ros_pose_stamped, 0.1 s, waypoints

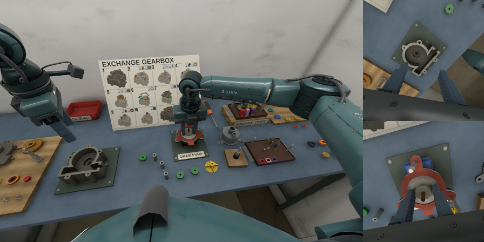R 471 -95 932, -1 0 -100, 1 -100 0, 33. L 406 248 1073, 1 0 -100, -91 -42 0, 58. Base. Head -9 45. Camera 110 -12 1354, 70 -11 -70, -15 -99 0
right_pose: {position: {x: 0.4713, y: -0.0953, z: 0.9321}, orientation: {x: 1.000, y: 0.004, z: -0.004, w: 0.001}}
right_gripper: {position: 0.0329}
left_pose: {position: {x: 0.4056, y: 0.2483, z: 1.0729}, orientation: {x: -0.843, y: 0.539, z: -0.004, w: 0.000}}
left_gripper: {position: 0.0577}
base: {forward: 0.0000, left: 0.0000, turn_left: 0.000}
head: {pan: -0.149, tilt: 0.780}

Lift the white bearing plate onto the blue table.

right_pose: {position: {x: 0.4713, y: -0.0952, z: 0.9319}, orientation: {x: 1.000, y: 0.004, z: -0.004, w: 0.001}}
right_gripper: {position: 0.0013}
left_pose: {position: {x: 0.4056, y: 0.2483, z: 1.0728}, orientation: {x: -0.842, y: 0.540, z: -0.008, w: -0.005}}
base: {forward: -0.0004, left: -0.0004, turn_left: 0.000}
head: {pan: -0.152, tilt: 0.780}
